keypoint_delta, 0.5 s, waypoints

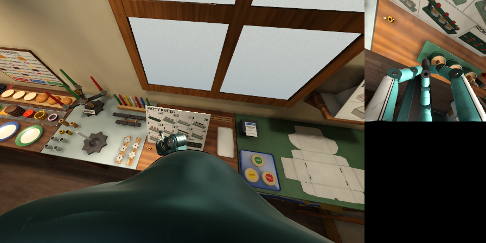R -89 733 209, 0 100 -2, 98 -1 -21, 16, tips 0 -16 152, 15 9 152, -13 8 153. Base. Camera 887, 0 86 51, 100 0 0

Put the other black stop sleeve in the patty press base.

R500554500514499497485499503t501507497i489491494m507497497 B500500500
